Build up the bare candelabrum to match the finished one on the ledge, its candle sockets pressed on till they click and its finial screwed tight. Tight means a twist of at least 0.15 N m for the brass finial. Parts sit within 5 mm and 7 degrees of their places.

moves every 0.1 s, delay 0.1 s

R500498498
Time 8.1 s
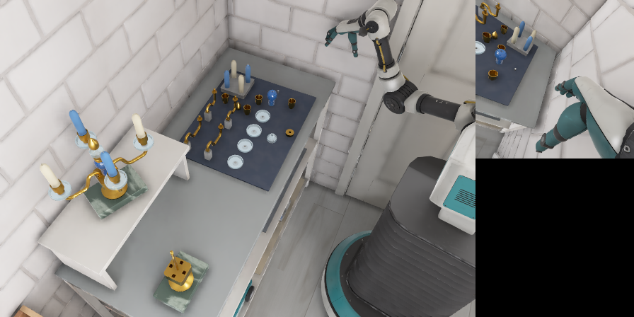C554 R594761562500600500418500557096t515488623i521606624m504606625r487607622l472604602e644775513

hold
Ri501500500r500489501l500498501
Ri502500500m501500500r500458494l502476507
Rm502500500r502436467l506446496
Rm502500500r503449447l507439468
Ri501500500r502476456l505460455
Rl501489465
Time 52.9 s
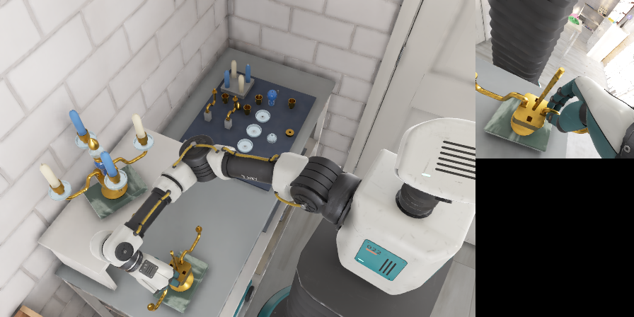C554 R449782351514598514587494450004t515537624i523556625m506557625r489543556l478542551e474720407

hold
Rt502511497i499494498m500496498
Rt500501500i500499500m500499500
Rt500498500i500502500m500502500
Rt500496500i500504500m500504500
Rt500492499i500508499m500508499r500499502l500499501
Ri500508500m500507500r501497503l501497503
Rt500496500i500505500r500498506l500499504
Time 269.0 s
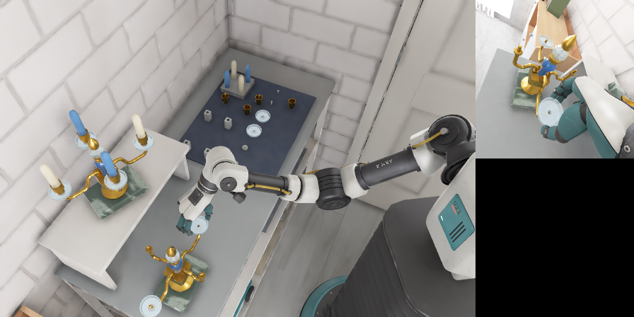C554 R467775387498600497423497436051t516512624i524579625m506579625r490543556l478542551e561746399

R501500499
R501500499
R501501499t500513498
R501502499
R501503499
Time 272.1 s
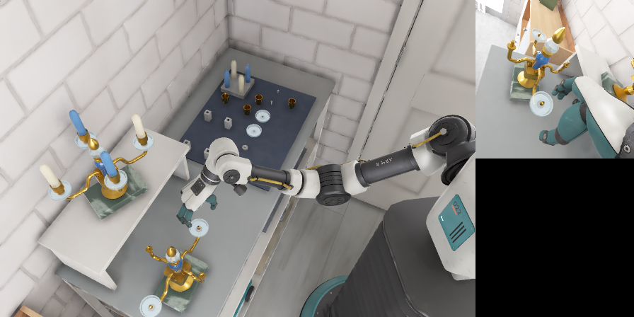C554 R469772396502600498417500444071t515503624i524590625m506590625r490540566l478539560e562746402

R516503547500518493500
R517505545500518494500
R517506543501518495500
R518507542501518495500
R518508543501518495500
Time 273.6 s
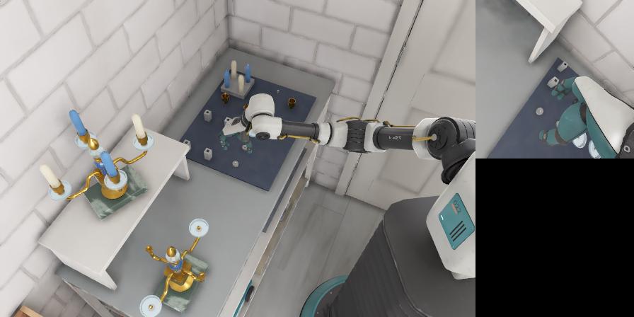C554 R497785466513599491410516541071t515503624i524590625m506590625r490540566l478539560e590749446

R520510546505518503500
R520510548505517504500
R520512549505517504500
R520514547505515505500
R519516541505513505500
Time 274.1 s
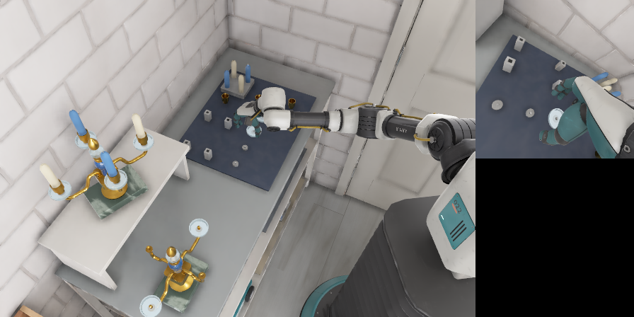C554 R506792492505600496427507568071t515503624i524590626m506590625r490540566l478539560e600744457

R515518532504509504500
R510518520503506502500
R505515508
R502509501
R501503499
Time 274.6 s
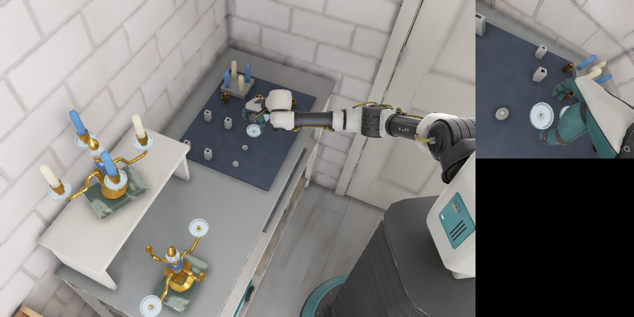C554 R512801505500600500436500577071t515503624i524590626m506590625r490540566l478539560e604744458

hold
hold
hold
R500503498500500501500
R500509497
R501515497
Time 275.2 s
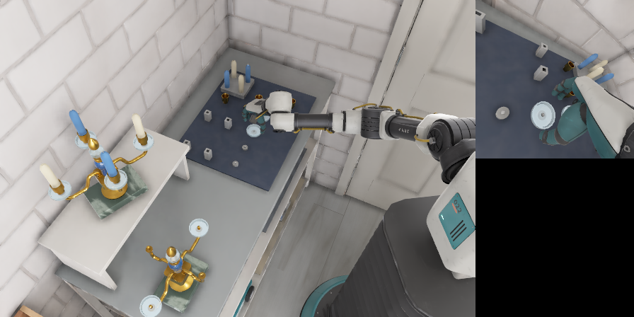C554 R512803505500600500436499576071t515503624i524590626m506590625r490540566l478539560e604745457

R501516498
R501513498
R500506499
R500502499
hold
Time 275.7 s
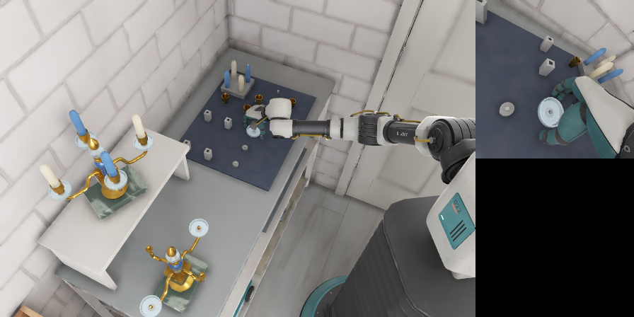C554 R512810504499600500436499576071t515503624i524590626m506590625r490540566l478539560e602748453

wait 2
Rt500506500i500496500m500495500
hold
Ri500496500m500495500
Rt500505500i500495500m500495500
Rt500505500m500495500
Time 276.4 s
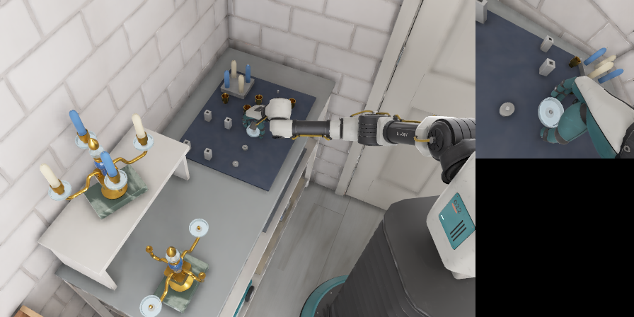C554 R512810504499600500436499576062t515509624i524586625m506585625r490540566l478539560e602748453

Rt500505500i500495500m500495500
Rt500504500i500495500m500495500
Rt500499500i500495500m500500499
Ri500500499m500499500
Rt500505500i500499500m500497500r500500499l501500499
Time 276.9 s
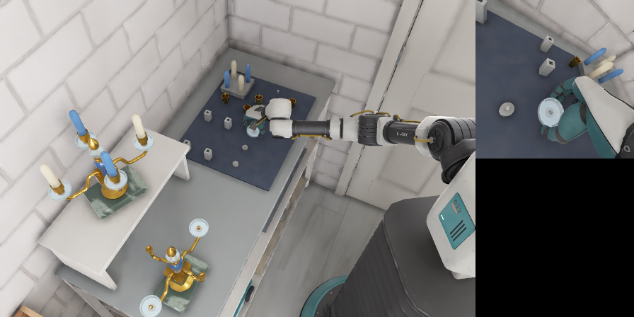C554 R512810504499600500436499576054t515511624i524580626m506581625r490540566l478539560e602748453

Rt501511499i499497499m500495499r500500497l501500497
Rt501513499i499495500m500494499
R501495499r500500497l501500497
R501491499t500512499i500494500m500493499r500500497l501500497
R500483498
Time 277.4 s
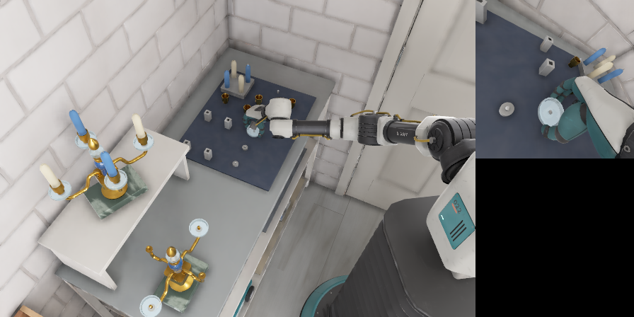C554 R512809505499600500436499577051t515513624i524580625m506580625r490540563l479539556e602748453

R500473497r500500497l500500498
R498465490499498499500r500501497l500500498
R495461479498495498500
R492464468498492497500r500501497l500501498
R490468461497490497500
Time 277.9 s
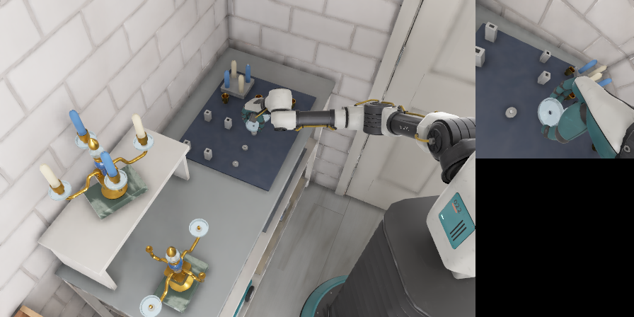C554 R511796500500600499433501574051t515513624i524579625m506580625r490541559l479539553e605743459

R489474456497488497500
R489476454497487497500r500501499l500501499
R490478453497486498500
R491479453497485498500
R491478452498484498500r499501499l500501499
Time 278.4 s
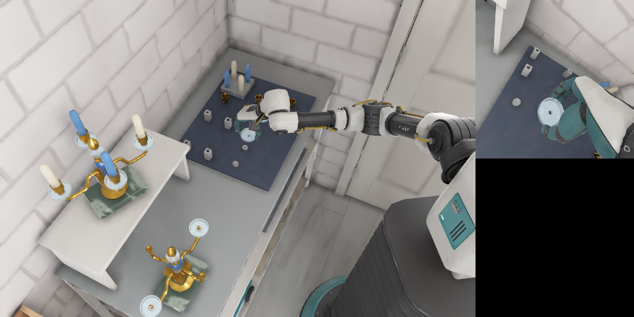C554 R505782475506600496417508556051t515513624i524579625m506580625r490542556l478541551e604742459

R492477454498484499500
R492477455498484500500
R493477456499484501500
R494478461499485501500
R496481470499488501500
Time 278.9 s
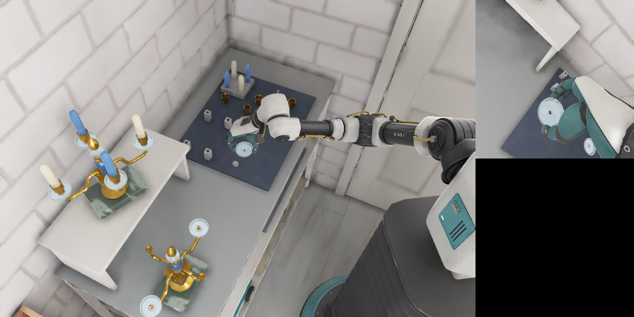C554 R501771452508600496405509530051t515513624i524579625m506580625r490542556l478542550e597748452

R498487481500492501500
R500493491
hold
hold
hold
